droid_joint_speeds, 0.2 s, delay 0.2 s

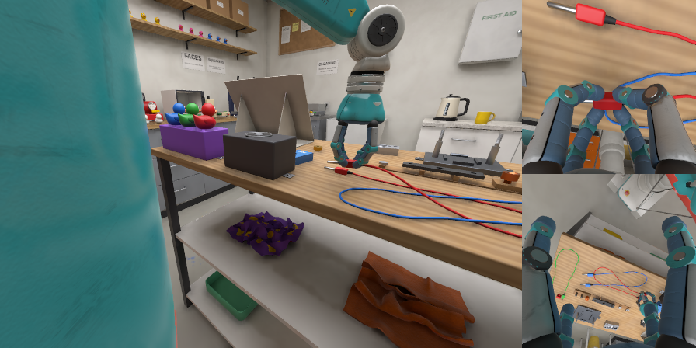R joints 149 50 -98 83 146 -102 -28, 339 -105 422, 0 0 -100, 0 100 0, 126, tips 0 -73 123, 72 0 123, 0 72 123, -72 0 123. L joints 112 63 -122 97 -64 61 26, 487 310 58, -1 1 -100, 97 -24 -1, 17, tips 0 15 121, 16 0 122, 0 -16 122, -16 0 122. Torso joints 417. Base. Head 58 20. Camera 126 79 170, 50 80 -34, 85 -53 0

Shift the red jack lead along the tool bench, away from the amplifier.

[0.00, 0.00, 0.00, -0.01, 0.00, 0.00, 0.00, 0.00, 0.000, 0.000, 0.000, 0.000, 0.000, 0.000, 0.000, 0.000, 0.000, 0.000, 0.000, 0.000, 0.00, -0.28, 0.00, 0.06, 0.00, -0.17, 0.69, 0.98, 0.000, 0.000, 0.000, 0.000, 0.000, 0.000, 0.000, 0.000, 0.000, 0.000, 0.000, 0.000, 0.000, 0.000, 0.000, 0.00, 0.00, 0.00]
